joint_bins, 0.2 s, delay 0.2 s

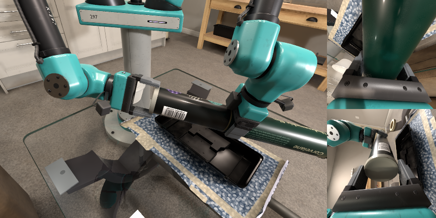R joints -6 82 76 88 58 -86, 616 140 240, 9 98 -17, 32 -19 -93, 76. L joints 15 63 85 -20 39 88, 635 369 193, -16 -16 -97, 98 -11 -14, 72. Camera 975 165 502, -77 2 -63, -3 100 7

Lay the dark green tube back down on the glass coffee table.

128 128 128 128 128 128 254 128 128 128 128 128 128 170
